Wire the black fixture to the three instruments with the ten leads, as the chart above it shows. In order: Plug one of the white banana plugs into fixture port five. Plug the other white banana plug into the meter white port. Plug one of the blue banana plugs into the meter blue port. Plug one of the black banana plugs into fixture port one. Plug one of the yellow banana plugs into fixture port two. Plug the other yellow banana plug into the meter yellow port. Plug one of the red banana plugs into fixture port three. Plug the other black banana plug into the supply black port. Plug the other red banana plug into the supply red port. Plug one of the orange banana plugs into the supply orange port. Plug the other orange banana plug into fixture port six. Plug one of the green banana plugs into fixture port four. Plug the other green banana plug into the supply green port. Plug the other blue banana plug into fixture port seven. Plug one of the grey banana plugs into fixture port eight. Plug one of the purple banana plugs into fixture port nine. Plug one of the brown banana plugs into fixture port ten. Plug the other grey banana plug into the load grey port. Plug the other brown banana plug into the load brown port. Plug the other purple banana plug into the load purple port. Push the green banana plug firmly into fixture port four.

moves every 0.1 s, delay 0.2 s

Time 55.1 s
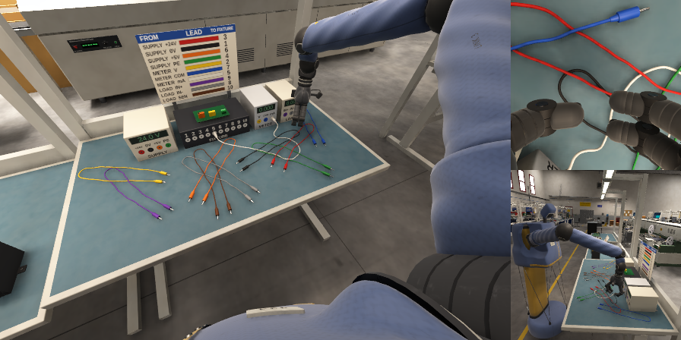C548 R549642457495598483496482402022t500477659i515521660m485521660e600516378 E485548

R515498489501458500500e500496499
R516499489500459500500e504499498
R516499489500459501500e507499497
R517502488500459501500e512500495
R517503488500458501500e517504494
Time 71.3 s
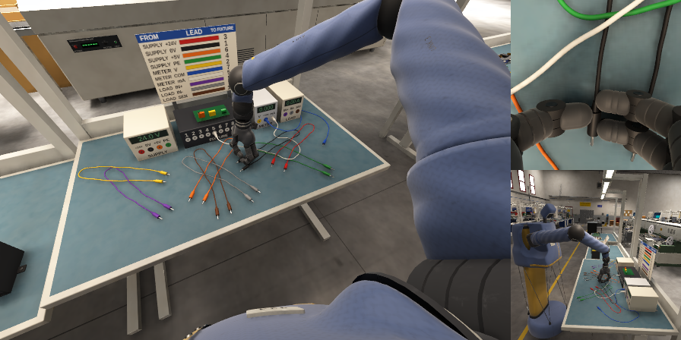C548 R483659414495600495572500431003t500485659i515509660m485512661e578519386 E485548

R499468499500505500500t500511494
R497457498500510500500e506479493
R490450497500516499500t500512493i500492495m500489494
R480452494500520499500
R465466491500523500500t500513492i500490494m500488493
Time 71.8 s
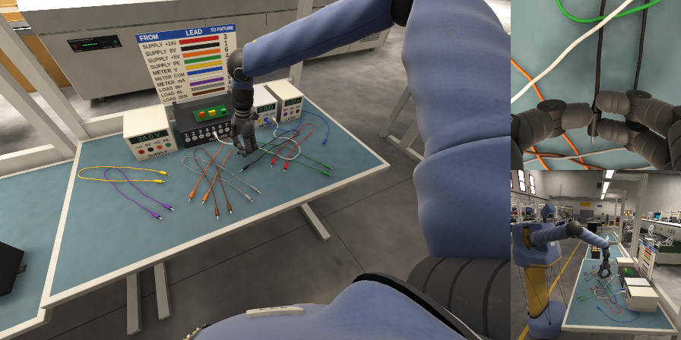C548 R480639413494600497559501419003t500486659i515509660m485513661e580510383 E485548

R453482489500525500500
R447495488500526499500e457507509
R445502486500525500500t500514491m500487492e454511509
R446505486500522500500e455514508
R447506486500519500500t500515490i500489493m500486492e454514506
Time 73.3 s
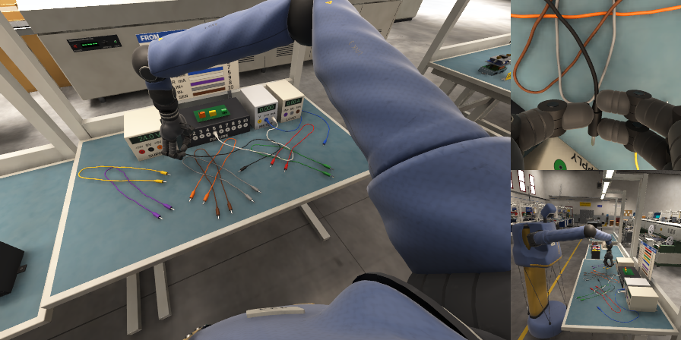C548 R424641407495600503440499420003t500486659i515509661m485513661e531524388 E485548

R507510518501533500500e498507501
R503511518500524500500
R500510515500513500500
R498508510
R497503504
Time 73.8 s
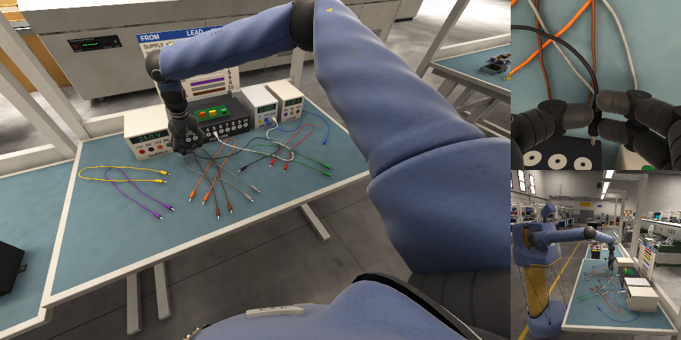C548 R427647416497600505411500454003t500486659i515509661m485513661e531528388 E485548

hold
hold
R500498499501500500500
hold
R499499500
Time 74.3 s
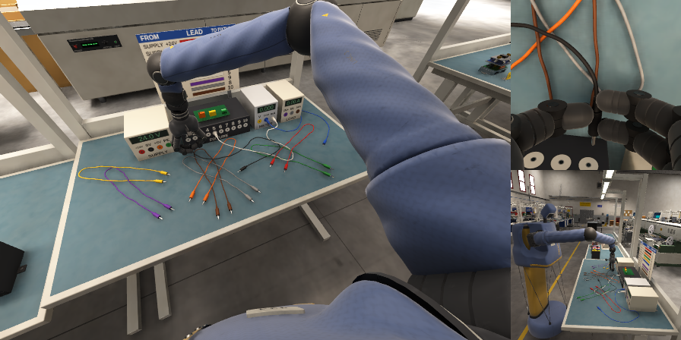C548 R427648417497600506411500454003t500486659i515509661m485513661e530528388 E485548

R496499504500502500500
R494499508500504499500
R493499511
R494499512
R495499510
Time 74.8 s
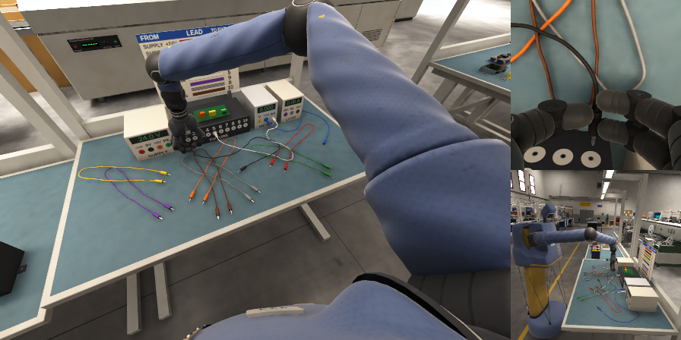C548 R425648421498600506410500457003t500486659i515509661m485513661e527529388 E485548

R495499508
R495498508
R496498508501500500500
R496499508
R495499509
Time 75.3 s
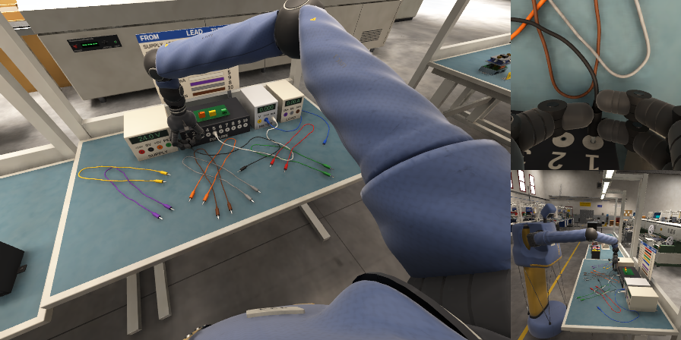C548 R423648426498600506410501457003t500486659i515509661m485513661e523530387 E485548

R495498510
R494498511
R496498508
R497497507
R498497504
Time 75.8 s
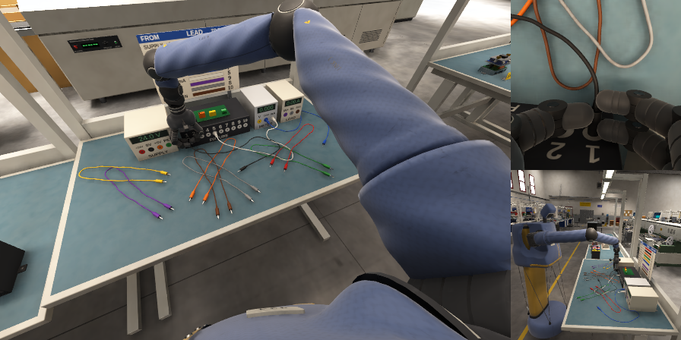C548 R421648429498600506410501457002t500486659i515509660m485513661e520531388 E485548

R500497501
R500497500
hold
hold
R500498498
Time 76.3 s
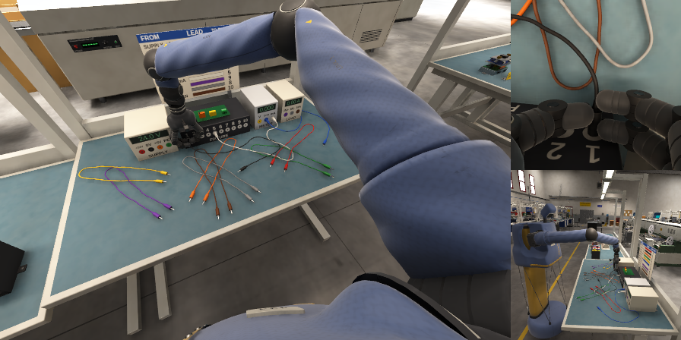C548 R422648428498600506410501457002t500486659i515509660m485513661e522531387 E485548

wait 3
Rt500518487i500486491m500483490
Rt500509493i500494495m500491494
Rt500497498i500506499m500503498
Rt500491500i500512500m500509499
Rt500490500i500513500m500510499
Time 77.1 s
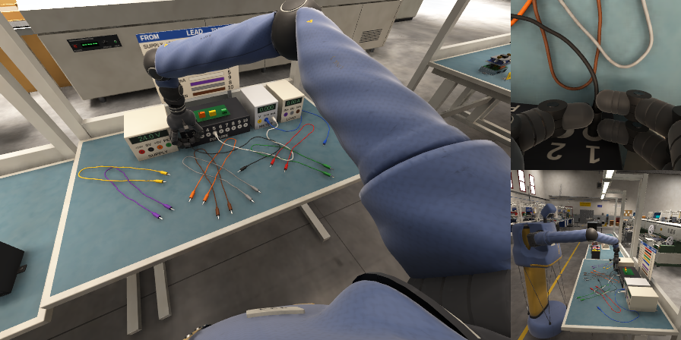C548 R422648428498600506410501457003t500486659i515510660m485513661e522531387 E485548

Ri500508501
Rt500497500i500503500m500503500
R499499499
R499496498t500501500m500499500
R501490495t500501500
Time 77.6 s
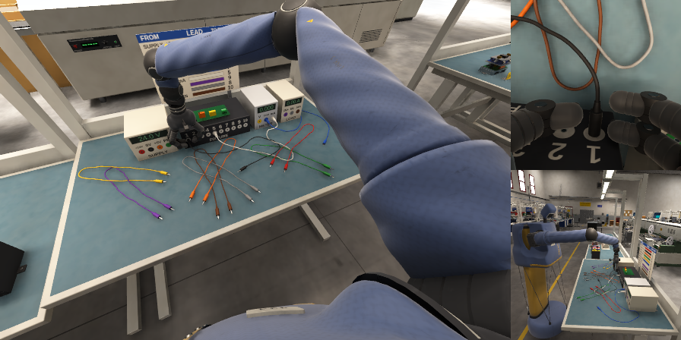C548 R422648428498600506410501457023t500476659i515522660m485522660e522531387 E485548

R502482491500495500500
R503476486500484500500
R502475481500473500500
R500479478500464499500e505477496
R498487476500459499500e501478495
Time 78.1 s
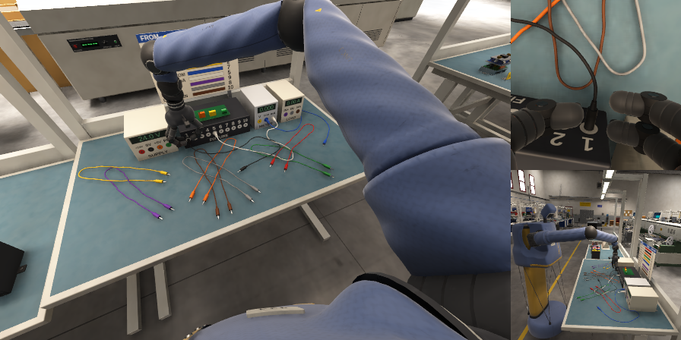C548 R423639422496600506421501439022t500477659i515522660m485522660e527523387 E485548

R496493476500458499500
R495496478500458499500
R493498480500458499500
R491498481500457500500e491486494
R489499483500457500500
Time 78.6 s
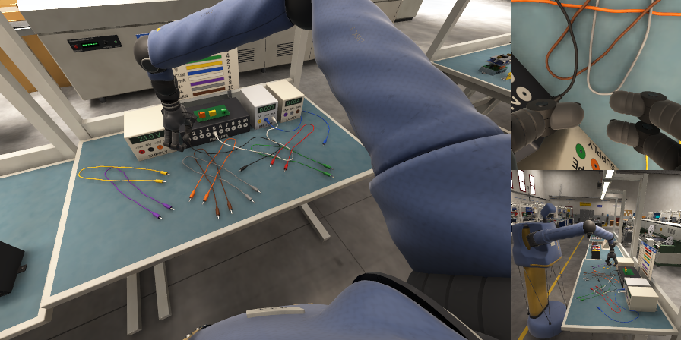C548 R420635410494600503494503400022t500477659i515522660m485522660e527513384 E485548

R487499485500458500500
R485499488500458500500
R484499489500458500500e479490491
R484498491500457501500e477487489
R483498491500457501500e475488488
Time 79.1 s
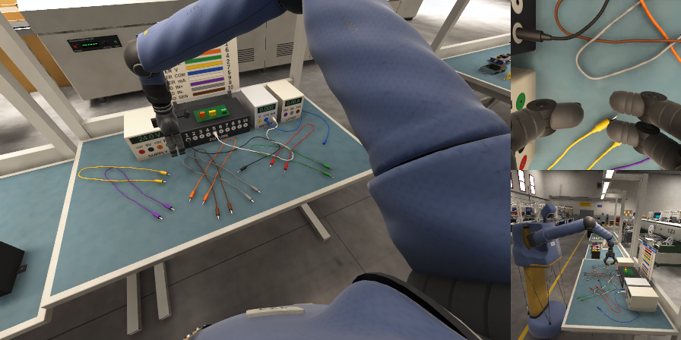C548 R414636404493600499561503421022t500477659i515522660m485522660e518505380 E485548

R483499491500458501500e474489487
R483499490500458501500
R483499490500458501500
R483498489500457501500
R484499488500457501500e476500490
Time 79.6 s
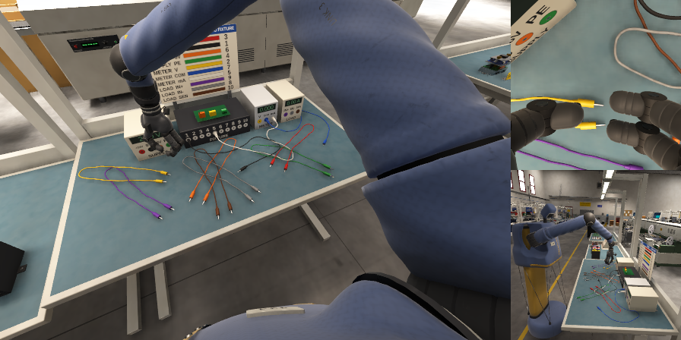C548 R405636399495600493600504495022t500477659i515522660m485522660e505498372 E485548

R485502487500458501500e482512497
R489510489500458501500e480512496
R492517492500458501500e475509492
R494521493500458500500e478516496
R495524494500460500500e486530505
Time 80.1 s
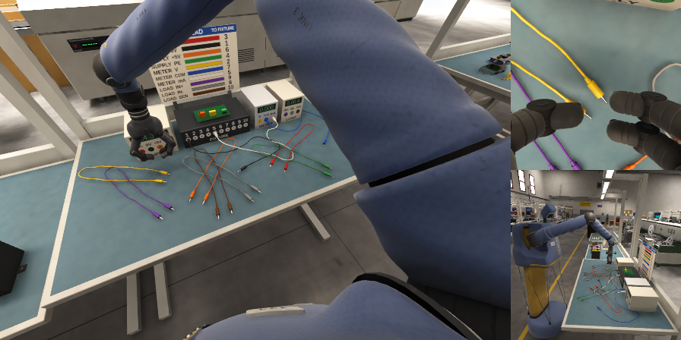C548 R399640394499600491579506562022t500477659i515522660m485522660e493499367 E485548

R497524497499465501500e490532508
R499521499499473501500e490521503
R500516499500484500500e490513499
R500511498501493500500
R500504498
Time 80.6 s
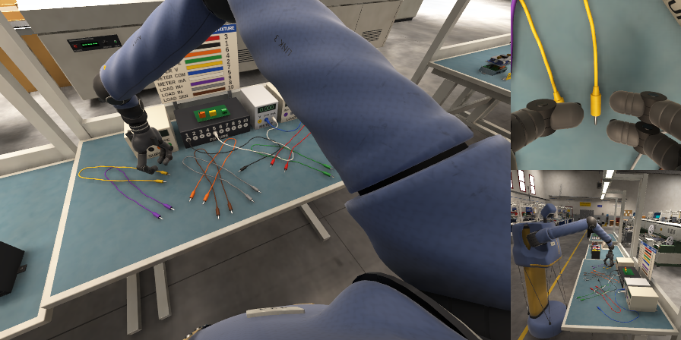C548 R398652393504600491533507594022t500477659i515522660m485522660e488509368 E485548

hold
hold
hold
R500501499
R500503499e501512505
R500505499500501500500e502516507
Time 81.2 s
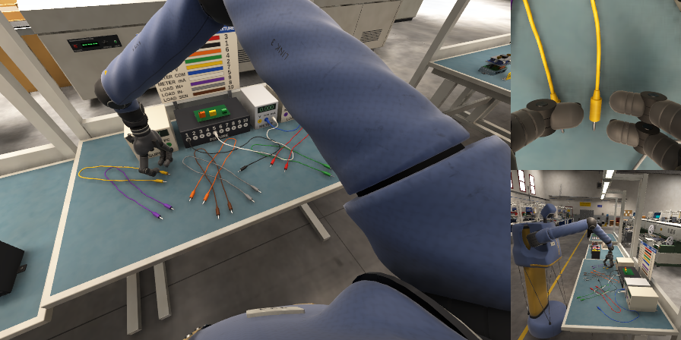C548 R398653393504600492532507594022t500477659i515522660m485522660e487510369 E485548

R499505499e501516506
R500505498
R500504499
R500504499
R499505499
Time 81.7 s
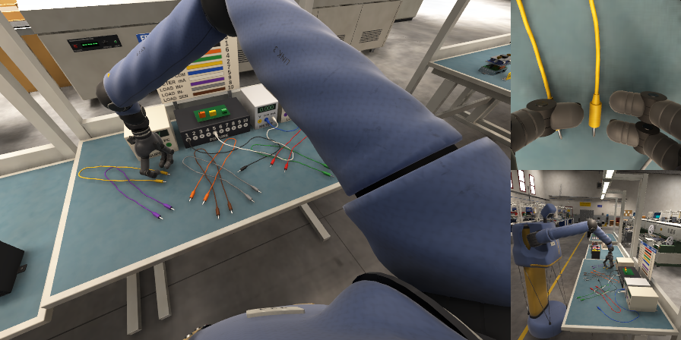C548 R398656393504600491533507594022t500477659i515522660m485522660e489515371 E485548

R499505499
R500505499
R500505499
R500505499
R500498499
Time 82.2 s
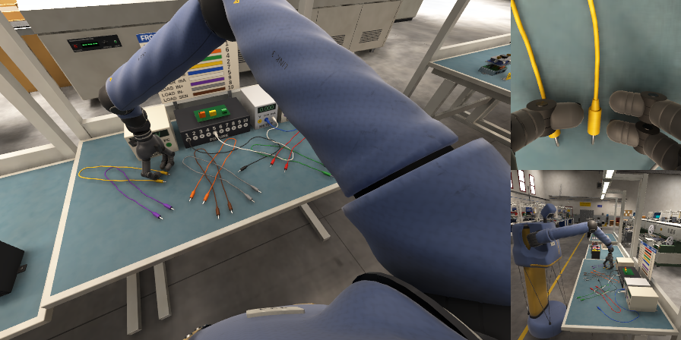C548 R398659393504600492533507594022t500477659i515521660m485522660e488517371 E485548

Ri500501502
hold
hold
hold
hold
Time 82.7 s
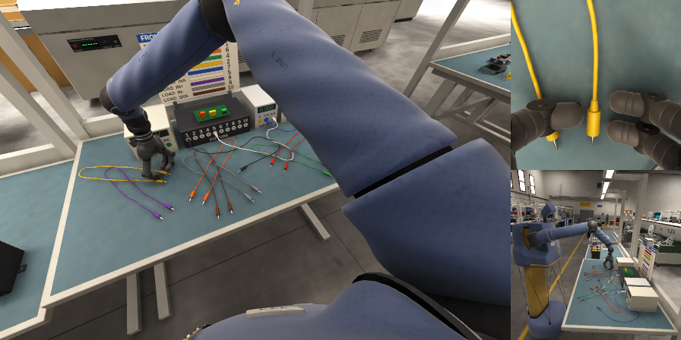C548 R398659393504600492533507594022t500477659i515521660m485522660e488517371 E485548

R499498498t500504500i500496500m500496500
R499497498t500505500i500495500
Ri500495500m500496501
Rt500504500i500495500m500496500
Rt500503500i500495500m500495500
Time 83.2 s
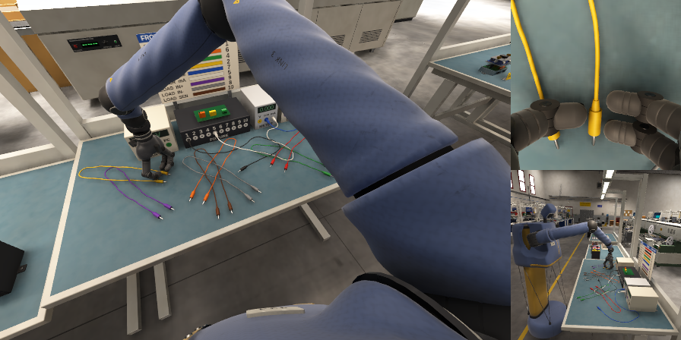C548 R398659393504600492533507594014t500481659i515517660m485518660e488516371 E485548

Rt500503500i500495500m500495500
Rt500503500i500495500m500495500
Rt500504500i500495500m500495500
Rt500499500i500495500m500500499
Rt500506496i500496497m500495497
